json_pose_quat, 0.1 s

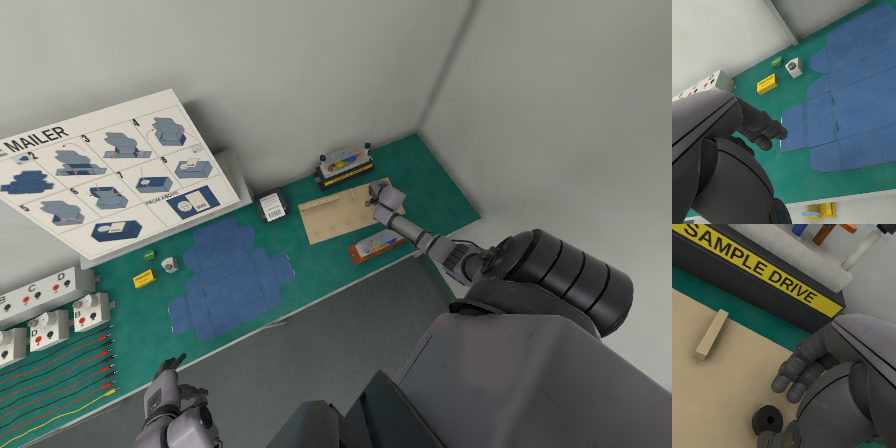R 389 -504 836, 0 0 -100, 77 -64 0, 33, tips 15 23 124, 23 71 125, 5 71 125, -11 40 66, -27 37 60. L 381 348 1005, 0 0 -100, -100 0 0, 96, tips 15 12 123, 26 -105 124, 5 -106 125, -16 -106 122, -40 -102 103. Base. Camera 197 -41 1729, 24 -27 -93, -74 -67 0
{"right": {"position": [0.389, -0.504, 0.836], "rotation": [0.001, -0.907, -0.422, -0.002], "gripper": 0.033, "thumb": [0.015, 0.023, 0.124], "index": [0.023, 0.071, 0.125], "middle": [0.005, 0.071, 0.125], "ring": [-0.011, 0.040, 0.066], "little": [-0.027, 0.037, 0.060]}, "left": {"position": [0.381, 0.348, 1.005], "rotation": [0.000, -0.707, 0.707, 0.000], "gripper": 0.096, "thumb": [0.015, 0.012, 0.123], "index": [0.026, -0.105, 0.124], "middle": [0.005, -0.106, 0.125], "ring": [-0.016, -0.106, 0.122], "little": [-0.040, -0.102, 0.103]}, "base": [0.000, 0.000, 0.000]}

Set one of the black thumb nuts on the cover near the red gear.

{"right": {"position": [0.388, -0.503, 0.823], "rotation": [0.000, -0.907, -0.422, -0.002], "gripper": 0.024, "thumb": [0.015, 0.027, 0.124], "index": [0.023, 0.066, 0.125], "middle": [0.005, 0.067, 0.125]}}
